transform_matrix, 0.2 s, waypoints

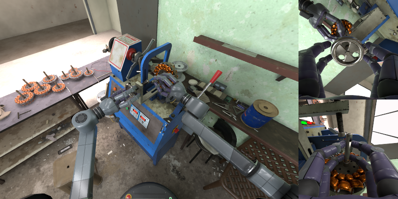R 685 -44 214, 71 70 6, -1 -7 100, 10, tips 23 -14 175, 22 15 175, -22 10 174, -22 -20 176. L 599 107 195, 70 -71 0, 56 55 -62, 96, tips 22 57 176, 22 -58 176, -22 -57 176, -22 58 176. Camera 130 1 683, 65 1 -76, 2 -100 0
right matrix: -0.702 -0.006 0.712 0.685 0.711 -0.075 0.699 -0.044 0.049 0.997 0.057 0.214; gripper: 0.010; thumb: 0.023 -0.014 0.175; index: 0.022 0.015 0.175; middle: -0.022 0.010 0.174; ring: -0.022 -0.020 0.176
left matrix: -0.441 0.558 0.703 0.599 -0.438 0.550 -0.711 0.107 -0.783 -0.622 0.002 0.195; gripper: 0.096; thumb: 0.022 0.057 0.176; index: 0.022 -0.058 0.176; middle: -0.022 -0.057 0.176; ring: -0.022 0.058 0.176

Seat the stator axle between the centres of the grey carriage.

right matrix: -0.709 -0.023 0.705 0.694 0.705 -0.058 0.707 -0.033 0.025 0.998 0.057 0.218; gripper: 0.000; thumb: 0.022 0.010 0.163; index: 0.022 -0.020 0.156; middle: -0.022 -0.014 0.161; ring: -0.022 0.021 0.154
left matrix: -0.158 0.694 0.702 0.598 -0.161 0.683 -0.712 0.107 -0.974 -0.225 0.004 0.196; ring: -0.022 0.059 0.176
